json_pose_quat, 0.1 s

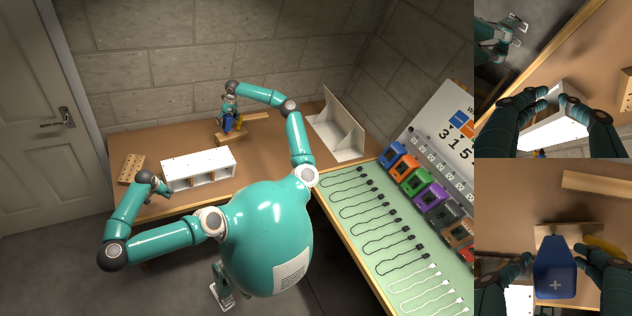R 605 -165 180, 2 0 -100, 1 -100 0, 63, tips 0 -41 145, 12 40 146, -12 39 146. L 358 297 129, 20 -33 -92, 84 54 -1, 14, tips 0 16 146, 12 -15 147, -12 -15 147. Base. Camera -326 475 1234, 50 -41 -77, -51 -85 12
{"right": {"position": [0.605, -0.165, 0.180], "rotation": [0.001, -1.000, -0.003, -0.010], "gripper": 0.063, "thumb": [0.000, -0.041, 0.145], "index": [0.012, 0.040, 0.146], "middle": [-0.012, 0.039, 0.146]}, "left": {"position": [0.358, 0.297, 0.129], "rotation": [0.170, 0.471, 0.860, -0.098], "gripper": 0.014, "thumb": [0.000, 0.016, 0.146], "index": [0.012, -0.015, 0.147], "middle": [-0.012, -0.015, 0.147]}, "base": [0.000, 0.000, 0.000]}

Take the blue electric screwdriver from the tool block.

{"right": {"position": [0.605, -0.165, 0.157], "rotation": [0.002, -1.000, -0.003, -0.010], "gripper": 0.064, "thumb": [0.000, -0.041, 0.146], "middle": [-0.012, 0.040, 0.146]}, "left": {"position": [0.359, 0.296, 0.130], "middle": [-0.012, -0.015, 0.146]}}
